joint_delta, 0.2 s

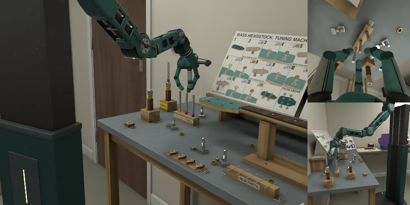R joints 5 42 58 -12 -58 -159, 675 -68 1000, 6 3 -100, -92 39 -5, 32, tips 0 -24 152, 21 12 153, -21 12 153. Torso joints 815. Base. Camera -754 -760 1362, 82 50 -26, 52 -85 0

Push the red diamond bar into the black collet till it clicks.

R500497496498506504501t500500500i500500500m500500500 B500500500
